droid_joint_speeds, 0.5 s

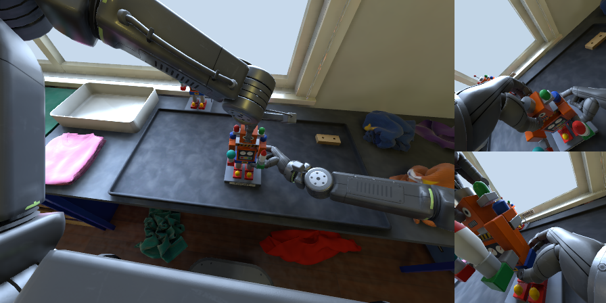R joints 69 54 -106 118 137 19 9, 463 -30 101, -1 94 -34, 100 1 0, 39, tips 13 13 105, 20 65 105, 5 65 105, -9 36 47, -18 35 43. L joints 132 13 -123 118 79 -60 108, 463 -2 221, 0 -1 -100, -100 -3 0, 38, tips 12 -14 104, 20 -64 105, 5 -64 105, -9 -36 47, -18 -35 42. Torso joints 613. Base. Camera 128 9 556, 61 9 -79, 14 -99 0

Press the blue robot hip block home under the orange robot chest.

[-0.02, 0.15, 0.07, 0.04, -0.08, -0.12, 0.06, 0.35, 0.000, -0.006, 0.000, 0.000, 0.008, 0.000, 0.000, 0.009, 0.000, 0.001, -0.003, 0.010, 0.001, -0.004, 0.010, 0.19, 0.42, -0.05, 0.12, 0.12, 0.10, -0.52, 0.37, 0.001, 0.009, 0.000, -0.001, -0.011, 0.000, 0.000, -0.011, 0.000, 0.000, 0.002, 0.012, -0.001, 0.004, 0.012, -0.001, 0.000, 0.000, 0.000]
